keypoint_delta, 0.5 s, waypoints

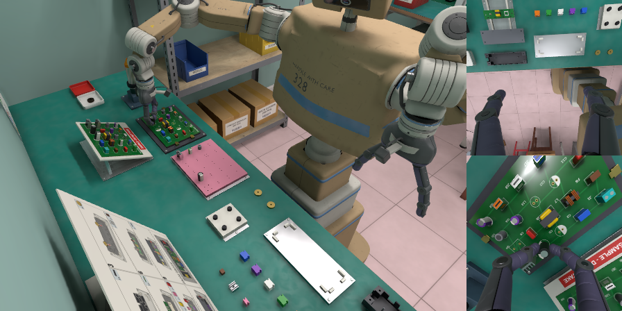R -301 750 1002, 0 100 0, -15 0 -99, 13, tips 0 -15 146, 0 15 146. L 309 496 444, 0 100 0, -59 0 81, 126, tips 0 75 146, 0 -74 147. Base. Camera 787, 0 68 73, 100 0 0

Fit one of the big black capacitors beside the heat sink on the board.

R501502501499500487503500512t500508497i500489496 L500500500 B500500500
